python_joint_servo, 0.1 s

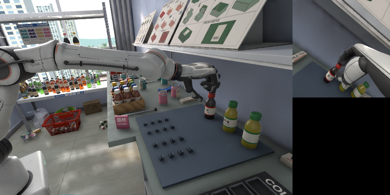R joints 30 30 72 35 19 -48, 831 -373 980, 47 -16 -87, 82 -28 49, 40, tips 21 35 176, 33 97 178, 8 97 178, -14 57 94, -30 55 84. Torso joints 305. Base. Camera 291 -667 1219, 55 74 -39, 78 -63 -8
arm.servo_j([0.531, 0.516, 1.250, 0.616, 0.328, -0.842])
arm.gripper.move(0.040)
arm.move_thumb(0.021, 0.035, 0.176)
arm.move_index(0.033, 0.097, 0.178)
arm.move_middle(0.008, 0.097, 0.178)
arm.move_ring(-0.014, 0.057, 0.094)
arm.move_little(-0.030, 0.055, 0.084)
torso.move(0.305)
base.move(0.000, 0.000, 0.000)

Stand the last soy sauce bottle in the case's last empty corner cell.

arm.servo_j([0.524, 0.589, 1.146, 0.544, 0.344, -0.772])
arm.gripper.move(0.041)
arm.move_ring(-0.014, 0.058, 0.093)
